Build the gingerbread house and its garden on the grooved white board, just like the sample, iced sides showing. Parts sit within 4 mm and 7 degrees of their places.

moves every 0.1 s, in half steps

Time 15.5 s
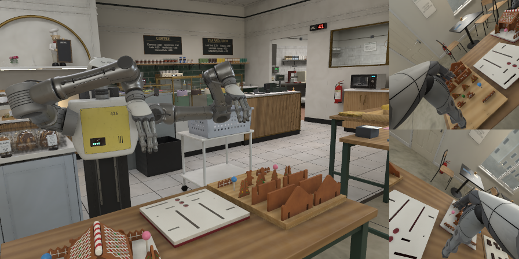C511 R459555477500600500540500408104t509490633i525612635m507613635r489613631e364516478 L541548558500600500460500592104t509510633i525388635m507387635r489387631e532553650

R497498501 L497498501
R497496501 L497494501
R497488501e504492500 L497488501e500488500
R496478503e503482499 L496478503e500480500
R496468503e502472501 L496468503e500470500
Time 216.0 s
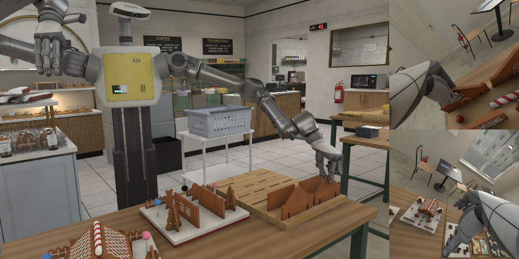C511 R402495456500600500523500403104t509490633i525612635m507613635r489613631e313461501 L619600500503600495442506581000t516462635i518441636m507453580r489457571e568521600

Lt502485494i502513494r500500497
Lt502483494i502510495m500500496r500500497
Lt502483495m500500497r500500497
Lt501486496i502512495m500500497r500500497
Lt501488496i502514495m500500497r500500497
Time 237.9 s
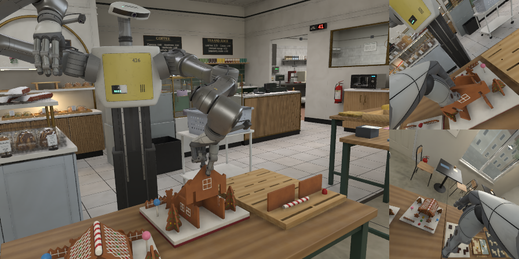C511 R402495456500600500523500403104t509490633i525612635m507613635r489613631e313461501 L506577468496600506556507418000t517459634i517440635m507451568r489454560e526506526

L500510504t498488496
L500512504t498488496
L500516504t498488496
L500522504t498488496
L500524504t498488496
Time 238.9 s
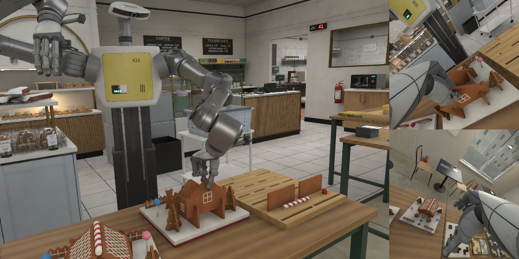C511 R402495456500600500523500403104t509490633i525612635m507613635r489613631e313461501 L506588468496600506556507418000t517459634i517440635m507451568r489454560e520513524

L500522504t498488496
L500524504t498488496
L500522504t498488495
L499518506t498488495
L499514506t498488496
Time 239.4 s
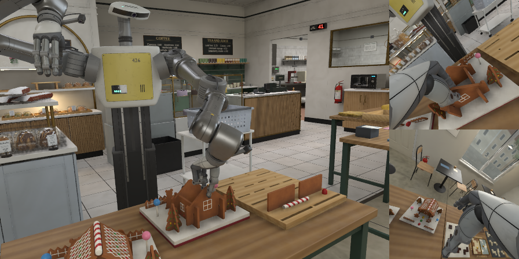C511 R402495456500600500523500403104t509490633i525612635m507613635r489613631e313461501 L506594468496600506556507418000t517459634i517440635m507451568r489454560e514516523

L499508506t498487496
L499502506t498487496
Lt498487496
Lt498488496
Lt498488496
Lt498488496
Lt499494498i501506498
Lt500500501i500501500
Lt500501500i500499500
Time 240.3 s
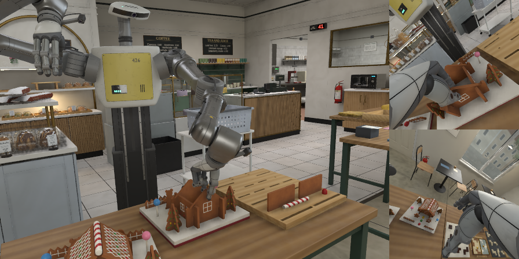C511 R402495456500600500523500403104t509490633i525612635m507613635r489613631e313461501 L506596468497600506556507418000t517460635i517439636m507451568r489454560e512517522

hold
Lt500501499i500499499
hold
Lt499505500i499495500m500500501r500500501
Lt499506500i499492500m500499504r500502505
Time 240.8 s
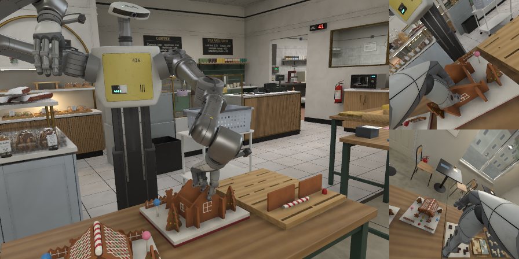C511 R402495456500600500523500403104t509490633i525612635m507613635r489613631e313461501 L506597468497600506556507418004t516464634i517435635m507451569r489454561e512517522

Li499494500m500502507r500501506
Lm500504506r500501506
L499492506m500501506r500501506
L499480506m500500505
L502464505m500499504r500501503
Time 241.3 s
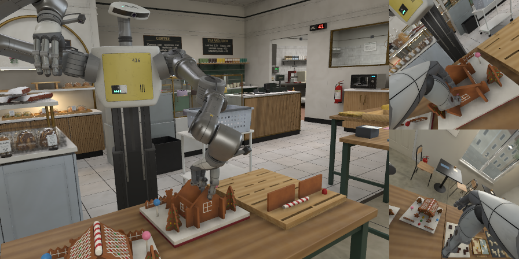C511 R402495456500600500523500403104t509490633i525612635m507613635r489613631e313461501 L506594468497600506556506417009t516467634i516431635m507453578r489456570e513516523

L505446504e524472500
L522430504499494502500e536462504
L557420507500482500500e549460509
L585428511502464501500e558462523
L601446516499444502500e574472539
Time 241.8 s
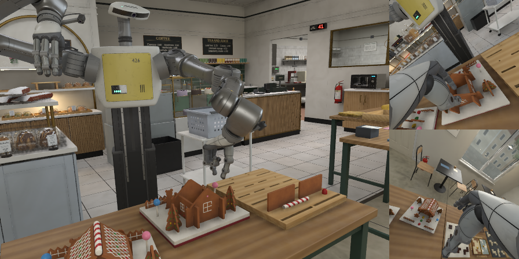C511 R402495456500600500523500403104t509490633i525612635m507613635r489613631e312461501 L519577468496600505571506430009t516467634i516431635m507453580r489457571e528507527

L601462521499432502500e580482551
L591474523499426502500e580488560
L582480523500426500500
L579484526500426500500
L576488527499426502500
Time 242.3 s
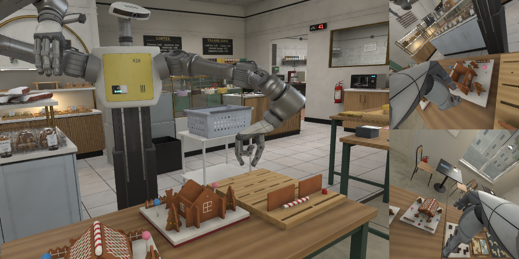C511 R402495456500600500523500403104t509490633i525612635m507613635r489613631e313461501 L542571474494600501599506489009t516467634i516431635m507453580r489457571e552502547

L577492529497426501500
L576496531498426499500e559484592
L575498533498426499500e551478588
L572502534497426501500e543478591
L572504536497426501500
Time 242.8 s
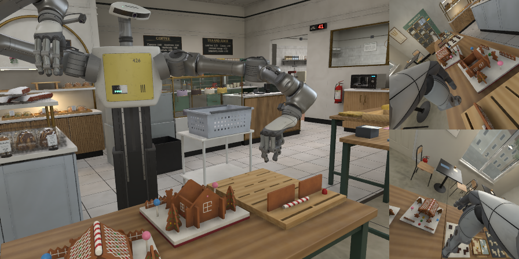C511 R402495456500600500523500403104t509490633i525612635m507613635r489613631e313461501 L563571482495600497584506555009t516467634i516431635m507453580r489457571e568497573

L571506538500426500500
L570510539500426500500
L566514542498426499500
L566516544499426497500e513454557
L560516541499432497500
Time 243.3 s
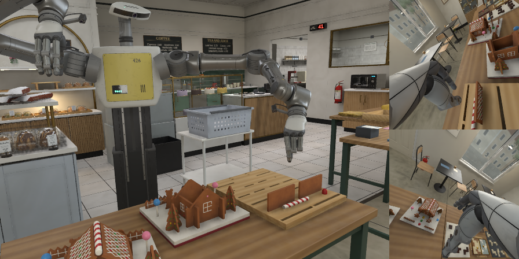C511 R403495457500600500523500403104t509490633i525612635m507613635r489613631e313461501 L582574492498600495530505595009t516467634i516431635m507453580r489457571e574488593

L549514536499440497500
L542516533498448499500
L537516530498452499500e504516533
Re504502497 L537522535500450500500e505542542
L541526539500446500500
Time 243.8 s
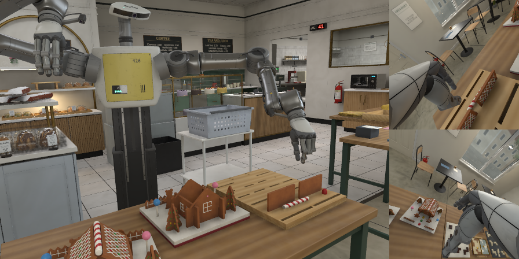C511 R402495456500600500523501403104t509490633i525612635m507613635r489613631e313461501 L594579501500600495482504598009t516467634i516431635m507453580r489457571e575486603

L552536549498440499500
L562550560499438497500
L559558558499450497500
L544560547499468497500
L526554530499484497500
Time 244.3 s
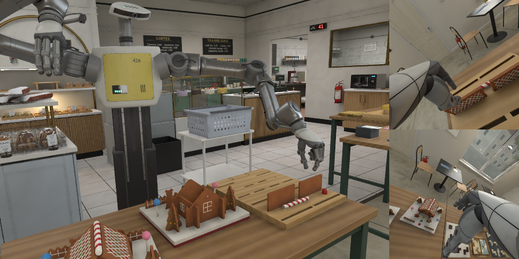C511 R402495456500600500523500403104t509490633i525612635m507613635r489613631e313461501 L608593514503600496443505582009t516467634i516431635m507453580r489457571e574500613

L510540516500494500500
L502524505500498500500
L496514503
L497506501
hold
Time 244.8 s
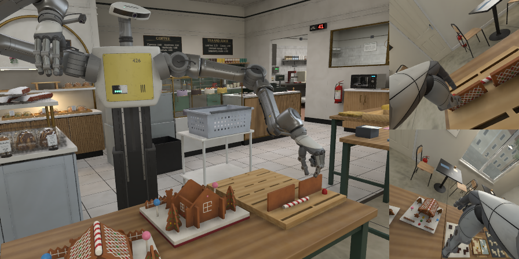C511 R402495456500600500523500403104t509490633i525612635m507613635r489613631e313461501 L609598515503600496442505581009t516467634i516431635m507453580r489457571e573506613

hold
hold
hold
hold
L496496500
L494496499
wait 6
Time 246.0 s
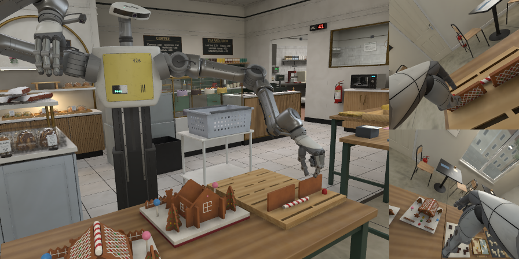C511 R402495456500600500523500403104t509490633i525612635m507613635r489613631e313461501 L608598514503600496442505581009t516467634i516431635m507453580r489457571e573506613

L496504503
L498512504501500498500
L499520502
L500522500
L497524501
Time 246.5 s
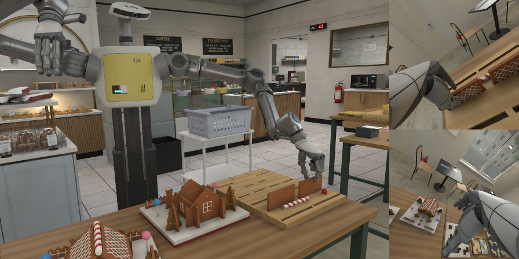C511 R402495456500600500523500403104t509490633i525612635m507613635r489613631e313461501 L609603514503600496442505581009t516467634i516431635m507453580r489457571e572510612

L497522501
L499516502
L499508502t500499500
Lt500496500i500503500
L497498501
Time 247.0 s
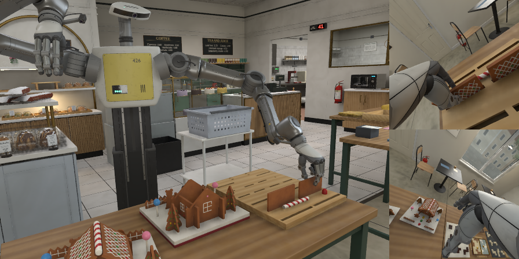C511 R402495456500600500523500403104t509490633i525612635m507613635r489613631e313461501 L609607514504600496442505581006t516465634i516432635m507453580r489457571e571513611

Lt500496500i500503500
Lt500496500i500503500
Li500503500
Lt500496500i500503500
Lt500496500i500504500
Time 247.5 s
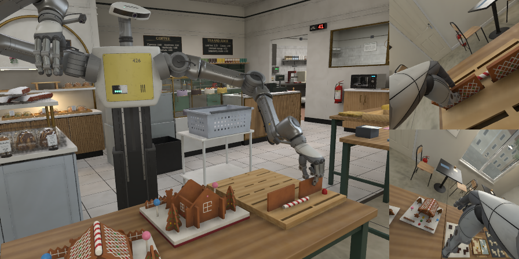C511 R402495456500600500523500403104t509490633i525612635m507613635r489613631e313461501 L609607514504600496442505581000t517460634i517436635m507453580r489457571e571513611

hold
Lt500500499i500501500
Lt501495498i501505498m500500499
Lt501489496i502510496m500500497r500500497
Lt501486495i502512495m500500496
Lt501487495r500500497
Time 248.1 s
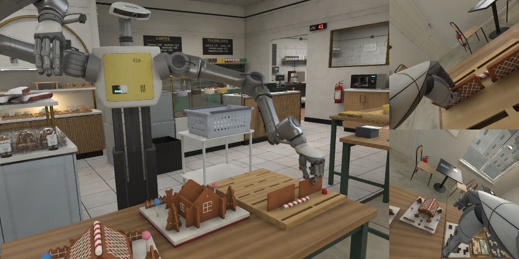C511 R403495456500600500523500403104t509490633i525612635m507613635r489613631e313461501 L609607514504600496442505581000t517458634i518439635m507453577r489457569e571513611

Lt501487496m500500497r500500497
Lt501488496m500500497r500500497
Lt501488496m500500497r500500497
Lt501488496m500500497r500499497
L497486501t501488496m500500497r500499497
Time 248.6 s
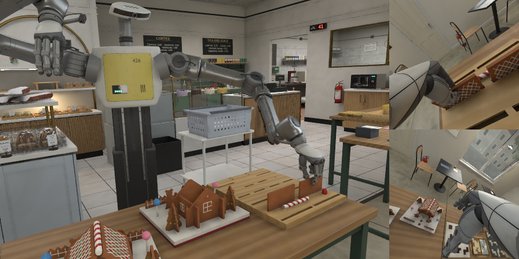C511 R402495456500600500523500403104t509490633i525612635m507613635r489613631e313461501 L609607514504600496442505581000t517457634i517439635m507453573r489456564e571513611

L496472503t501488496m500500497r500499497
L496450503t501488496m500500497r500499498e510456502
L489432499502502501500t501488496m500499497
L468412492505510503500t501488496r500498499
L443402484510520507500t501488496
